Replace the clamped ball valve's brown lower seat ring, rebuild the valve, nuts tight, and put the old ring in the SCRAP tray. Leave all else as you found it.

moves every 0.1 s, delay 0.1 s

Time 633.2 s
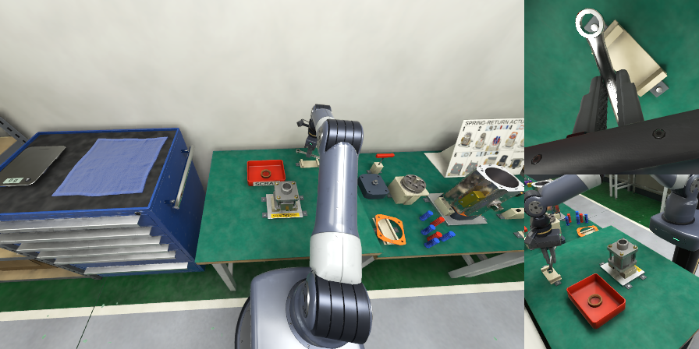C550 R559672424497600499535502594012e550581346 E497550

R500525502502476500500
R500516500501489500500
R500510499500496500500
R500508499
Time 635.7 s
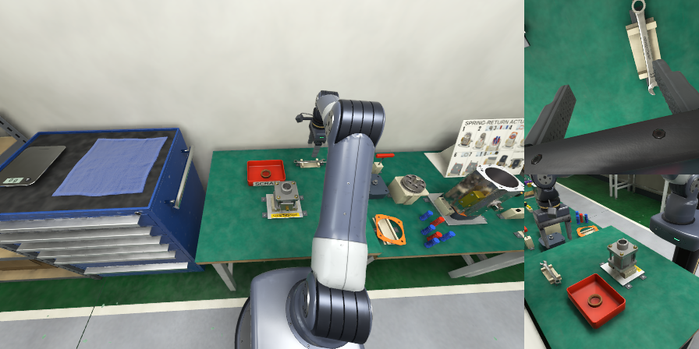C550 R557649412496600500496500600079e549560334 E497550

hold
hold
hold
hold
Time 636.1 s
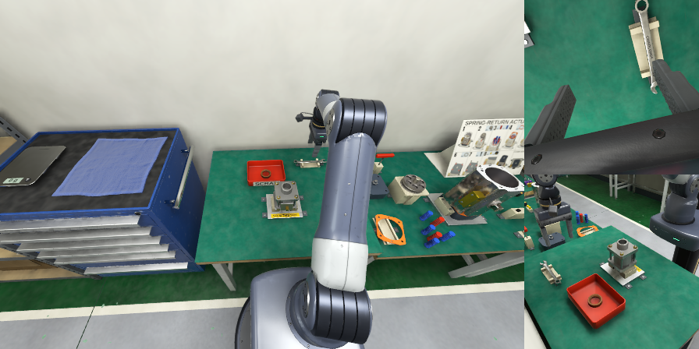C550 R557648411496600500496500600079e549558333 E497550

hold
hold
hold
hold
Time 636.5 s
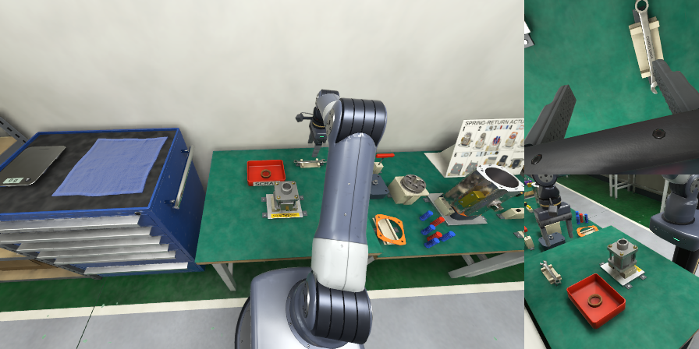C550 R557648411496600500496500600079e549558333 E497550

hold
hold
hold
hold
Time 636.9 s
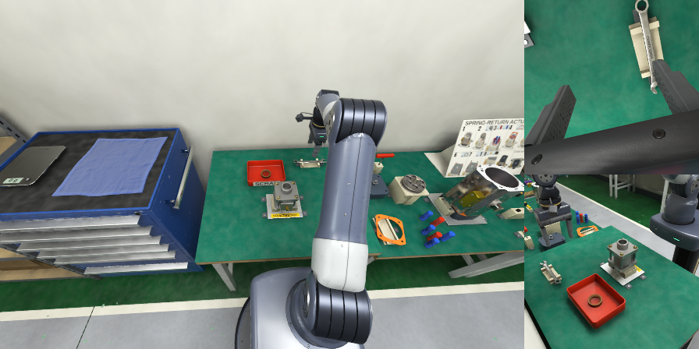C550 R557648411496600500496500600079e549558333 E497550

done
